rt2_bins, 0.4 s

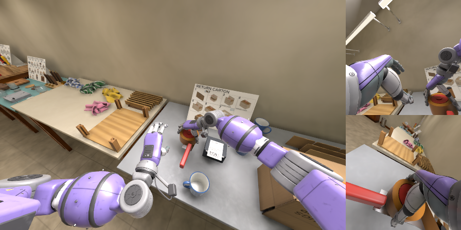R 521 -22 902, 1 0 -100, 49 87 0, 96, tips 15 -13 122, 22 109 122, 4 107 125, -13 104 122. L 378 76 1064, 79 -20 -58, -61 -21 -76, 75, tips 15 -2 125, 21 -92 126, 4 -92 125, -12 -93 122. Base. Head 7 41. Camera 94 11 1437, 75 10 -66, 13 -99 0

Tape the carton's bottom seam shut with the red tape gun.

0 128 128 204 128 128 128 12 127 127 128 127 128 128 128 128 128 129 128 128 128 128 128 128 128 128 55 128 128 128 128 128 128 128 128 128 128 128 128 128 128 128 128 128
